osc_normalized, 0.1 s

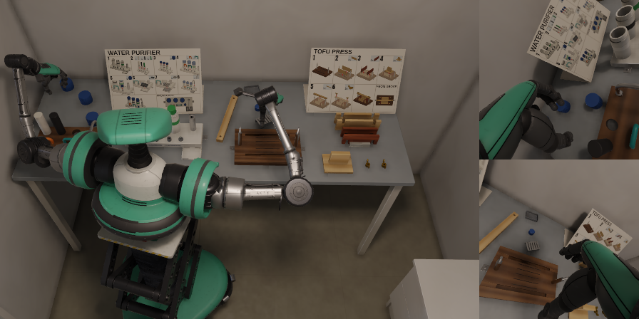R 462 -317 306, 0 0 -100, 100 1 0, 96, tips 15 -12 123, 21 106 124, 4 106 125, -13 107 122, -28 104 102. L 383 541 265, -3 9 -100, -91 40 6, 46, tips 15 -16 124, 24 -78 125, 6 -77 125, -10 -40 66, -22 -39 60. Base. Camera -648 -528 1533, 57 16 -80, 28 -96 1

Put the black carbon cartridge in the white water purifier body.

[0.000, 0.000, 0.000, 0.000, 0.000, 0.000, -1.00, 0.000, 0.000, 0.000, 0.000, 0.000, 0.000, 0.000, 0.000, 0.000, 0.000, 0.000, 0.000, 0.000, 0.000, 0.000, -0.044, 0.038, -0.027, -0.028, -0.008, 0.034, 0.04, 0.000, 0.000, 0.000, 0.000, 0.000, 0.000, 0.000, 0.000, 0.000, 0.000, 0.000, 0.000, 0.000, 0.000, 0.000, 0.000, 0.000, 0.000]
